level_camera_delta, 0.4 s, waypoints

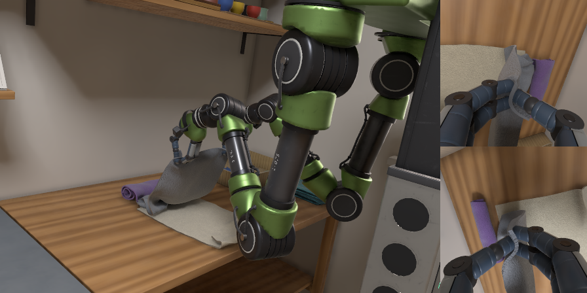R 63 318 1277, -30 91 27, 63 41 -66, 0, tips 0 -5 142, 12 6 144, -12 6 145. L -82 322 1129, -30 91 28, -73 -41 54, 0, tips 0 5 141, 12 -8 144, -12 -7 144. Base. Camera 533, 3 23 97, 99 -13 0

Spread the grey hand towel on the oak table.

R530540480499500499500t500517491i500486493m500485493 L520530480499500499500t500484491i500513494m500513494 B500501500
